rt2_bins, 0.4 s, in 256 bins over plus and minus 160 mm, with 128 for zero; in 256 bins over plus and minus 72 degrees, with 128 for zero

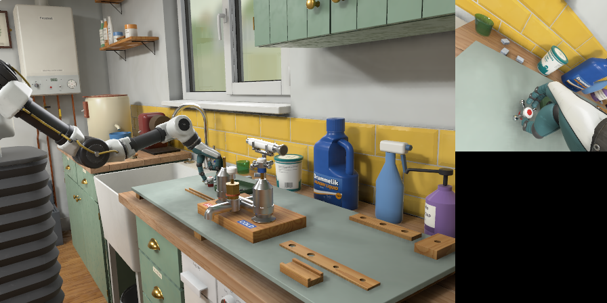R 653 -264 75, 0 0 -100, 91 -41 0, 31, tips 16 25 123, 23 71 125, 6 71 124, -10 40 64, -21 39 59. Base. Camera -172 -1388 416, 62 76 -18, 77 -64 -4

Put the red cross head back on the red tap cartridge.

0 128 128 128 128 128 128 167 128 128 128 128 126 128 128 126 129 128 128 130 128 128 129 128 128 128
